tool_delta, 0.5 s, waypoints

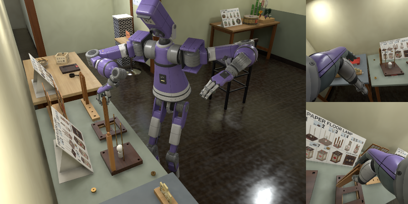R -318 804 1358, -1 100 -1, -100 -1 3, 18, tips 15 29 124, 23 63 126, 6 63 125, -10 43 55. L 269 605 1109, -41 91 6, 66 26 70, 96, tips 15 12 123, 21 -106 124, 4 -106 125, -13 -107 122. Base. Camera 1095, -1 51 86, 100 2 0

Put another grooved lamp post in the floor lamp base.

R566396501500501488485t503523492i498486495m500491496r500500500 L499500499500500500500 B500500500
